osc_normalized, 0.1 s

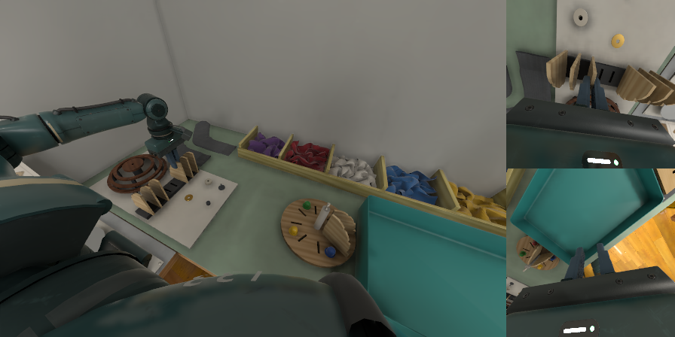R 360 -357 1101, -1 1 -100, -51 -86 0, 24. L 392 485 929, 0 0 -100, -100 1 0, 4. Base. Head 26 43. Camera 104 36 1329, 66 32 -68, 44 -90 0

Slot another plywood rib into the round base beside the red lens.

[0.000, 0.000, 0.000, 0.000, 0.000, 0.000, 0.56, 0.000, 0.001, 0.026, 0.000, 0.000, 0.000, 0.99, 0.000, 0.000, 0.000, 0.000, 0.000]
